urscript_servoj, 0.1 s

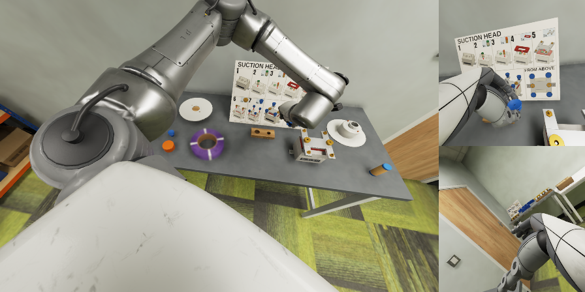R joints 164 91 113 140 -61 -89 -116, 378 -479 326, 94 30 -17, 31 -95 6, 104, tips 9 -10 133, 25 112 135, 7 113 135, -11 113 131. L joints 96 37 -97 103 -125 84 -28, 632 63 159, 31 -22 -93, -61 -79 -2, 17, tips 16 -35 134, 25 -69 135, 6 -66 135, -11 -47 60. Torso joints 784. Base. Head 38 57. Camera 110 41 620, 43 34 -84, 62 -79 0
servoj([2.8695, 1.5842, 1.9703, 2.4417, -1.0620, -1.5494, -2.0230]) # right
rq_move(0) # right
set_thumb([0.009, -0.010, 0.133]) # right
set_index([0.025, 0.112, 0.135]) # right
set_middle([0.007, 0.113, 0.135]) # right
set_ring([-0.011, 0.113, 0.131]) # right
servoj([1.6693, 0.6536, -1.6932, 1.7926, -2.1754, 1.4720, -0.4935]) # left
rq_move(214) # left
set_thumb([0.016, -0.035, 0.134]) # left
set_index([0.025, -0.069, 0.135]) # left
set_middle([0.006, -0.066, 0.135]) # left
set_ring([-0.011, -0.047, 0.060]) # left
set_torso([0.784])
set_base([0.000, 0.000, 0.0000])
set_head([0.6642, 0.9869])

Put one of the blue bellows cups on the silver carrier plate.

servoj([2.8695, 1.5840, 1.9701, 2.4420, -1.0631, -1.5497, -2.0229]) # right
servoj([1.6706, 0.5698, -1.6722, 1.6682, -2.1794, 1.4199, -0.5770]) # left
rq_move(251) # left
set_thumb([0.013, -0.049, 0.130]) # left
set_index([0.025, -0.062, 0.133]) # left
set_middle([0.006, -0.060, 0.133]) # left
set_head([0.6623, 0.9869])
